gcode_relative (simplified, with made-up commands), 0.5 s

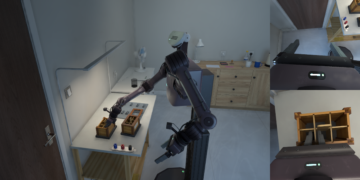R 631 -176 81, 50 -15 -85, -30 -96 0, 18. L 269 511 377, 65 -21 -73, -38 -92 -8, 110. Base. Camera 394 1252 1055, -2 -91 -41, -100 4 -4

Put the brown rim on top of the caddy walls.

T1 G91 G1 X-20.6 Y-14.5 Z65.0 A-0.2 B-1.1 C0.1 S18.1
